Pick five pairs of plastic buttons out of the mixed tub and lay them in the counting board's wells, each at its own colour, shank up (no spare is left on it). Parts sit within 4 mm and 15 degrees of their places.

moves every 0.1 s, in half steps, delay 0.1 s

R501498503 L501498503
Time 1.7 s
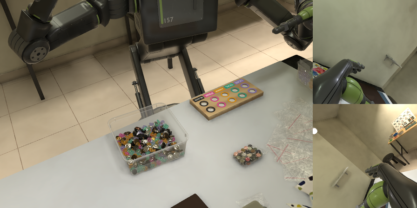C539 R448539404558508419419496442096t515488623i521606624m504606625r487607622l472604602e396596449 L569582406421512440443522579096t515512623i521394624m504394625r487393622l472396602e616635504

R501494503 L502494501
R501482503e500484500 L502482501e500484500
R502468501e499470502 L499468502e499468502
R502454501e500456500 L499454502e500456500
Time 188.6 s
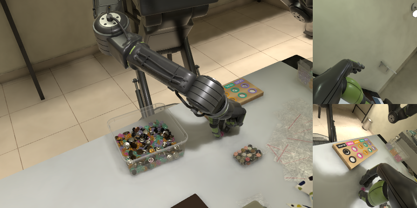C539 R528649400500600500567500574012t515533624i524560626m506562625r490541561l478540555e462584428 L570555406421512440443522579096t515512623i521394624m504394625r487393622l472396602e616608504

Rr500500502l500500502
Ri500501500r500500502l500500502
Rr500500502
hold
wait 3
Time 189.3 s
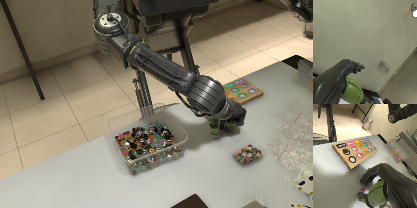C539 R529649400500600500567500574021t515529625i524565625m506565625r490540566l479539559e462584428 L570555406421512440443522579096t515512623i521394624m504394625r487393622l472396602e616608504

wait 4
R499496502
R499492502
R496486502e501486494
R496478500e499484495
R493472496
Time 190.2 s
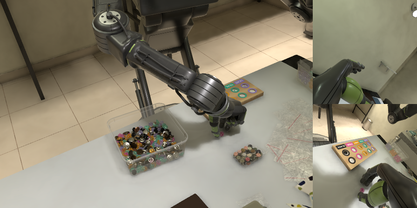C539 R529648400500600500567500574021t515529625i524565625m506565625r490540566l479539559e462582428 L570555406421512440443522579096t515512623i521394624m504394625r487393622l472396602e616608504

R490468494
R490466494
R493472496
hold
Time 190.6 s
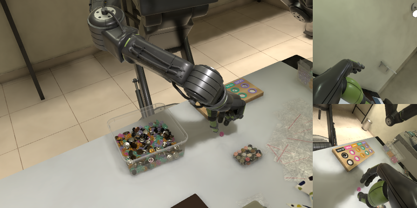C539 R527640398500600500567500574021t515529625i524565625m506565625r490540566l479539559e460579427 L570555406421512440443522579096t515512623i521394624m504394625r487393622l472396602e616608504

R497496501
hold
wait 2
Re505516503
R499498502500498500500e508534510
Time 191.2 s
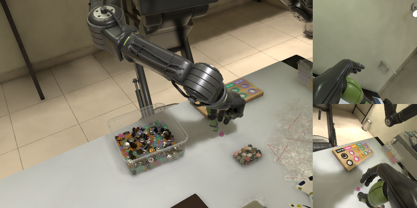C539 R527640398500600500567500574021t515529625i524565625m506565625r490540566l479539559e460578427 L570555406421512440443522579096t515512623i521394624m504394625r487393622l472396602e616608504

Re512538512
R499496502e512534512
Re513532513
R499498502e517532515
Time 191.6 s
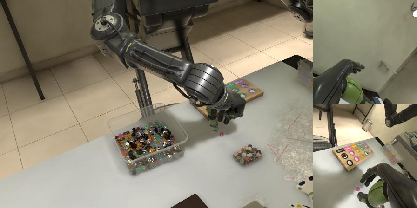C539 R527640398500600500566500575021t515529625i524565625m506565625r490540566l479539559e461586429 L570555406421512440443522579096t515512623i521394624m504394625r487393622l472396602e616608504

Re520530514
R499496502e519526516
R499496502497500501500e523528516
Re524524514
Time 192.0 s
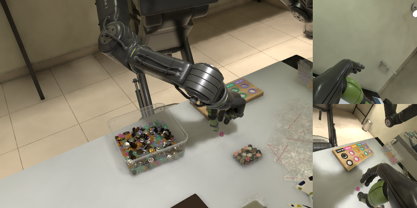C539 R527640398500600501567499575021t515529625i524565625m506565625r490540566l479539559e465593432 L570555406421512440443522579096t515512623i521394624m504394625r487393622l472396602e616608504

R499498502e528522516
R500496500e530518516
Re532516517
R499496502e532514517
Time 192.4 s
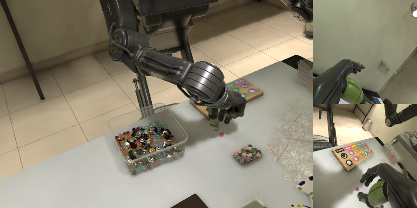C539 R527640398500600500567500575021t515529625i524565625m506565625r490540566l479539559e470598435 L570555406421512440443522579096t515512623i521394624m504394625r487393622l472396602e616608504

R499496502e532510517
R499496502498500499500e530508516
R497498501e520504509
R497498501
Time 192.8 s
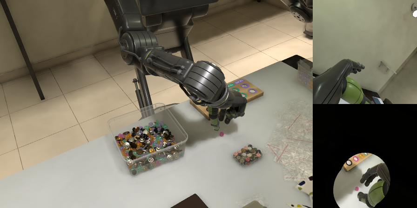C539 R527640398500600500567500575021t515529625i524565625m506565625r490540566l479539559e477601439 L570555406421512440443522579096t515512623i521394624m504394625r487393622l472396602e616608504

hold
hold
Ri500501501
Rt500494501i499508502m500495496
Rt500481502i498522503m499483482
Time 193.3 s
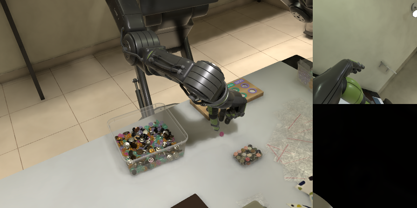C539 R527640398500600500567500575022t515528625i524566626m506565625r490540566l479539559e477601440 L570555406421512440443522579096t515512623i521394624m504394625r487393622l472396602e616608504

Rt500468500i495532500m500479465
Rt500467497i495530496m501486460
Rt500478496i494518495m501497475
Rm500499489
